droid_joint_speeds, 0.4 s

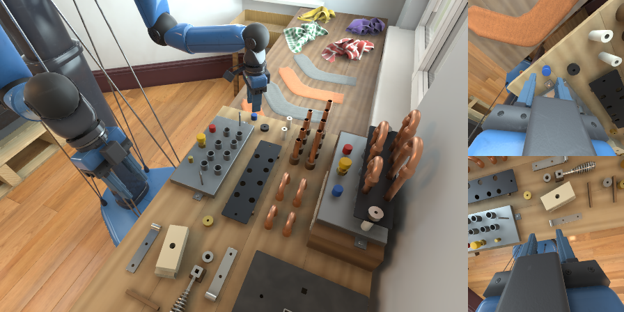R joints 14 -16 134 5 -98 -11, 386 -270 165, 36 1 -93, -2 -100 -2, 40. L joints -2 7 95 0 -102 42, 480 202 67, 0 0 -100, 64 -77 0, 40. Torso joints 793. Base. Camera 736 -473 628, -30 59 -75, 91 42 -3

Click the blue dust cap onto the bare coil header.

[0.09, -0.04, -0.09, 0.03, 0.16, -0.14, 0.57, 0.00, 0.00, 0.00, 0.00, 0.00, 0.00, 0.58, 0.000, 0.000, 0.000, 0.000]
